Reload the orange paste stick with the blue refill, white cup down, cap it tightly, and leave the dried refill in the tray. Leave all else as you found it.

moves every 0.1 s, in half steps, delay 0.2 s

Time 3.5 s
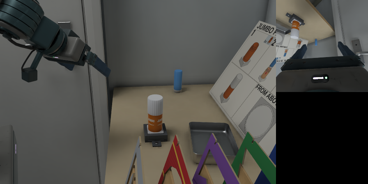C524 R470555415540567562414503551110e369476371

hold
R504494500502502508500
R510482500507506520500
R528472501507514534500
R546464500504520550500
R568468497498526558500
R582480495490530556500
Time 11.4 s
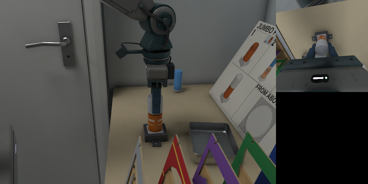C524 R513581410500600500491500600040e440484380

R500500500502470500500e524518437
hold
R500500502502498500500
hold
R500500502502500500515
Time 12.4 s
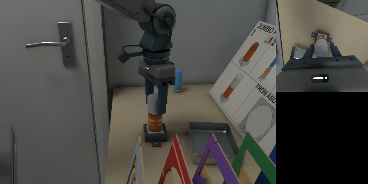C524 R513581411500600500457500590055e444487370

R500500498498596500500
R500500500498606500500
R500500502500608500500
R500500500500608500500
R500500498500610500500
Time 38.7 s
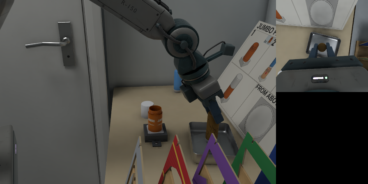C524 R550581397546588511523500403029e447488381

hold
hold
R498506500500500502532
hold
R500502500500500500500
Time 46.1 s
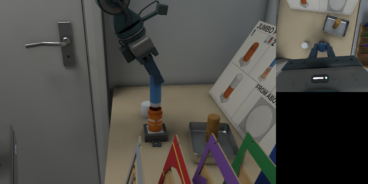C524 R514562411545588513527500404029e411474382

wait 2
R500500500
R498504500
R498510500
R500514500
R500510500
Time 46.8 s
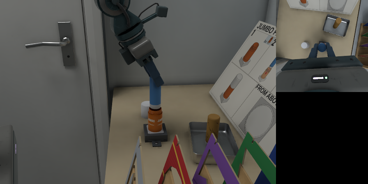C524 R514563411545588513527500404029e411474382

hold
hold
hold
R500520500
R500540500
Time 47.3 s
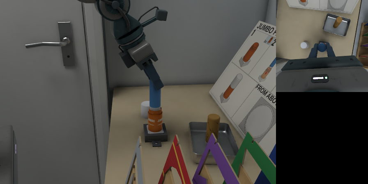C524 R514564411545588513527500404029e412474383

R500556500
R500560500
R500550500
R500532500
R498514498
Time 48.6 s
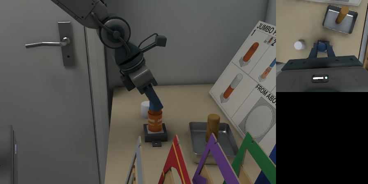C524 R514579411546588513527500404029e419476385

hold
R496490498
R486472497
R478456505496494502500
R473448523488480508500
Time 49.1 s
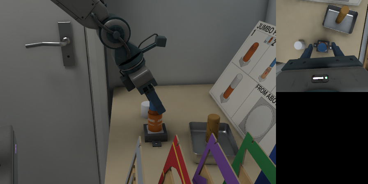C524 R514579411545588513527500404066e419476385

R480458547483462515500
R493480566477450519500
R501498576475442521500
R503504580477440521500
R501512574481438521500
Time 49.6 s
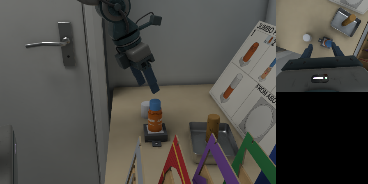C524 R509569419534593512550492414066e416475385

R501526566481438521500
R500548550483442521500
R497572528487448521500
R496578510491460516500
R498564502494472510500
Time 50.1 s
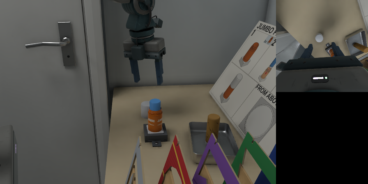C524 R509573437512599505587492452066e434483394

R498540500496482506500
R498518498
hold
R500498500
hold
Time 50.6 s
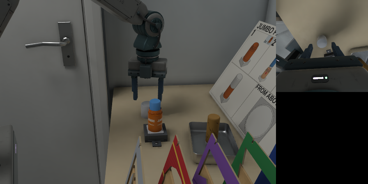C524 R509589439500600500598500480066e444489398

hold
hold
R500516500
R500532500
R500544498
R498546498
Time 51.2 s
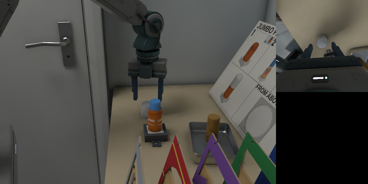C524 R509590439500600500598500480066e444489398

R500538500
R500524500
R500512500
hold
R500500500
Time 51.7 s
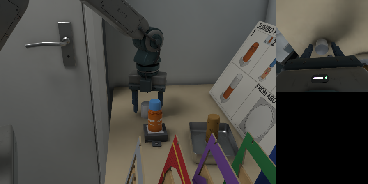C524 R509600439500600500598500480066e448492399

hold
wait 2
R500500500500500500460
R500500500500500500460
R500500500500500500460
R500500500500500500490
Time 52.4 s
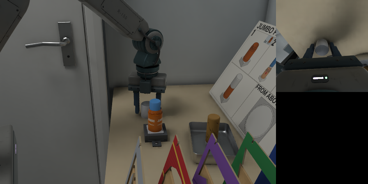C524 R508601439500600500598500480041e448492400

R500490500500492500490
R500472500502480500490
R500446500502462500500
R500422500500444500500
R502406498500432500500
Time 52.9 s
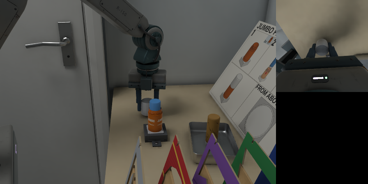C524 R509598439500600500599500486040e447491398

R502400498500426500500
R502410490500424500500
R503426480500422500500
R507446466500420502500
R508464454500420502500
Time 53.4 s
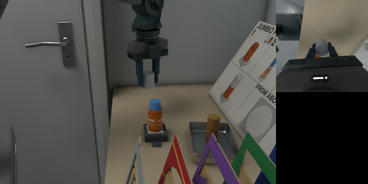C524 R509574438501600500588499547040e441486391

R508480446500422500500
R508490440502422500500
R510496438502420500500
R511498433500420500500
R510504438500424500500
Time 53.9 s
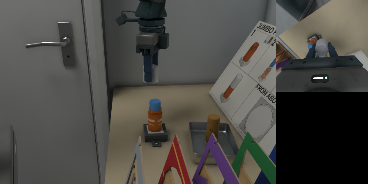C524 R511565424500600500527500596040e438483382

R508516448500426500500
R507528464500438500500e514508461
R503530482500458500500e526516449
R502524494500478500500e522516455
R500510500500490500500e511510478
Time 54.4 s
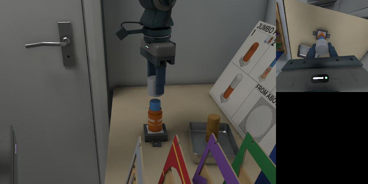C524 R513569411500600500464500593040e439483373

hold
hold
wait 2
R500512500
R500524502e512508490
R500532502502500500500e517512481
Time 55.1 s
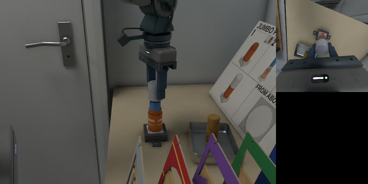C524 R513571410500600500457500590040e442486367

R500530500e519514477
R500526500e515514479
R500518500e511512486
Re506506492
hold
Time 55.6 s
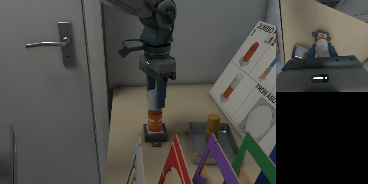C524 R513579410500600500457500590040e446489363

R500502500
hold
hold
R500504500
R500508500
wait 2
R500508500500528502500
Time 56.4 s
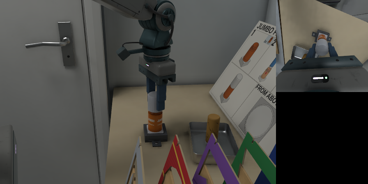C524 R513580411501600500457500590040e447490362

R500508500500560502500
R500508500500586502500
R500508500500602502500
R500508502500610502500
R500508502500610500500
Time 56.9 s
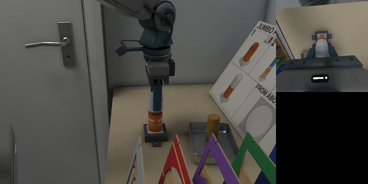C524 R513580410501600500494500600040e445488366

R500508502500610500500
R500508502502612500500
R500508502502612500500
R502508502500610500500
R502508502500610502500
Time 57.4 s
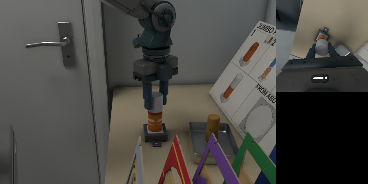C524 R513580410501600500587500549040e442485374

R502508502500610500500
R502508502500610500500
R502508502500612500500
R502508502500612500500
R502508502500610500500e497500514
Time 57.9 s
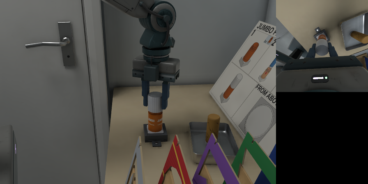C524 R513580410500600500588500452040e440484380

R502508502500610500500e498500512
R502508502500612500500
R502508502500612500500
R502508500500610500500
R502508500500610500500
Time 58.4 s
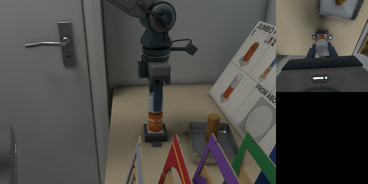C524 R513580411500600500505500400040e439484384

R502506500498610500500
R502506500498612500500
R502506500498612500500
R502506498500610500500
R502506498500610500500
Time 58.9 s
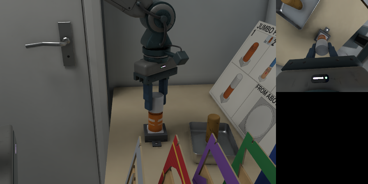C524 R513580411500600500424500435040e437483390

R500506498498612500500
R500506500498612500500
R500506500498610500500
R500506498500610502500e501504514
R500506498500610502500
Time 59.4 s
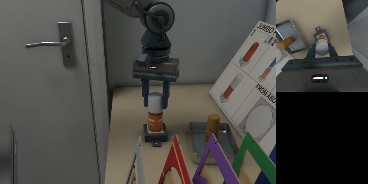C524 R513580411501600500405501531040e435483395

R500506500498606502500
R498506500498582502500
R498506500500556502500e495506536
R498506498500544502500e491516568
R498504500498532500500e489520572
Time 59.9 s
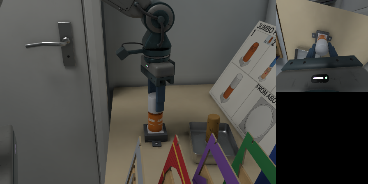C524 R513580410501600501472500596040e435484399

R498504502498516500500
R500504500
R500504500
hold
R500504500500500500515
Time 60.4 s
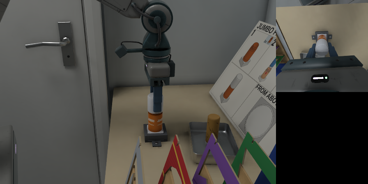C524 R513580410501600500491500600040e432487410

hold
hold
hold
R500500500500484500500
R500500500500458500500
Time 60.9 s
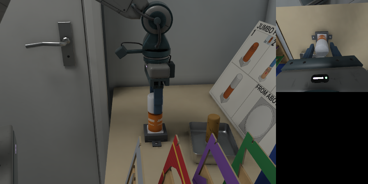C524 R513581410501600500491500600055e433487410

R500500500500430500500
R500500500500406502500
R500500500500394502500
R500500500502392500500
R500498500502392500500
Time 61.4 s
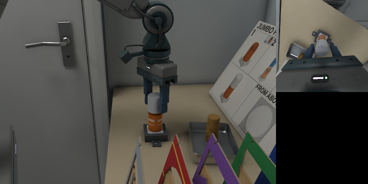C524 R513581411500600500445500584055e433486407

R500498500500392500500
R500500500500390500500
R500500500502390500500
R500500500502392502500
R500500498500392500500
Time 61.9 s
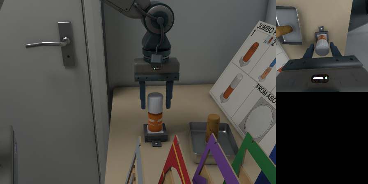C524 R513581411500600500401500487055e434484400

R500500500500392500500
R500500500502390500500
R500502500502390502500
R500500500500392500500
R500500500500392500500
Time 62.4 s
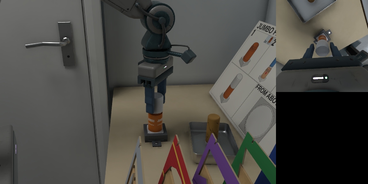C524 R513581411500600501459501409055e436484395

R500500500500390500500
R500500498500390500500
R500500500502392500500
R500500500502392500500
R500500500500392500500
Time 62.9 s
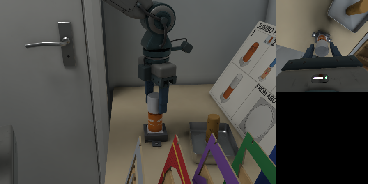C524 R513581411500600500556500417055e437484390

R498500500500390500500
R500500500500390500500
R500500498500392500500
R500500500502392500500
R500500500502390500500
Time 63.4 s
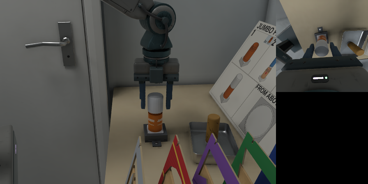C524 R513581411500600500600500494055e439484385

R502500500500390500500
R500498500500392500500
R500498500502392500500
R500500498502392500500
R500500500502390500500
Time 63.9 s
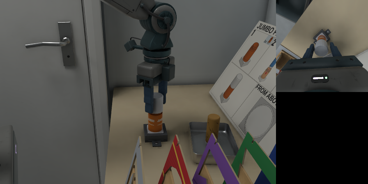C524 R513581411500600500549500587055e440484380

R500500500500406500500
R500500500500432498500
R500500500502450500500e507504478
R500500500502464500500e514510459
R500500500500482500500
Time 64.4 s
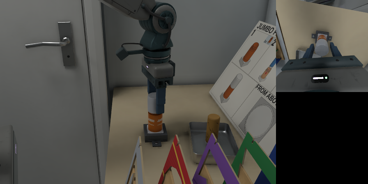C524 R513581411500600500469500595055e442485375

R500500500
hold
hold
R500500500500500500460
R500498500500500500460
